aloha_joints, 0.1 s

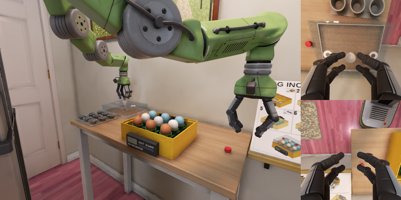R joints 18 -26 69 57 137 124 16, 438 -315 151, 0 0 -100, -21 98 0, 31, tips 18 -24 147, 18 23 147, -18 24 147, -18 -24 147. L joints 35 23 26 40 145 109 34, 514 496 109, 0 0 -100, -23 97 0, 27, tips 18 22 147, 18 -21 147, -18 -22 147, -18 21 147. Torso joints 848. Base. Camera -36 -443 320, 63 75 -21, 76 -65 0
[0.605, 0.408, 0.462, 0.699, 2.533, 1.896, 0.592, 0.22, 0.018, 0.022, 0.147, 0.018, -0.021, 0.147, -0.018, -0.022, 0.147, -0.018, 0.021, 0.147, 0.319, -0.456, 1.206, 1.000, 2.384, 2.171, 0.283, 0.25, 0.018, -0.024, 0.147, 0.018, 0.023, 0.147, -0.018, 0.024, 0.147, -0.018, -0.024, 0.147, 0.848, 0.000, 0.000, 0.000]

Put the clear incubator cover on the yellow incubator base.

[0.602, 0.412, 0.456, 0.696, 2.535, 1.891, 0.597, 0.22, 0.018, 0.022, 0.147, 0.018, -0.021, 0.147, -0.018, -0.021, 0.147, -0.018, 0.022, 0.147, 0.319, -0.455, 1.206, 0.999, 2.384, 2.171, 0.283, 0.25, 0.018, -0.023, 0.147, 0.018, 0.023, 0.147, -0.018, 0.023, 0.147, -0.018, -0.023, 0.147, 0.848, 0.000, 0.000, 0.000]
